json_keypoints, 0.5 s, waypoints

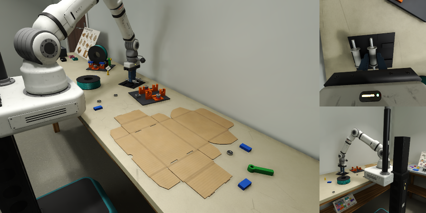R 582 233 848, -1 0 -100, -93 -37 0, 24. Base. Camera -55 -822 1294, 57 68 -46, 78 -62 5
{"arm": {"points": [582.9, 232.3, 968.1, 602.9, 240.9, 848.0, 561.6, 224.7, 848.2]}, "base": [0.0, 0.0, 0.000]}

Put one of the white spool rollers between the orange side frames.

{"arm": {"points": [583.1, 232.3, 967.8, 591.8, 236.7, 847.7, 572.9, 229.0, 847.8]}}
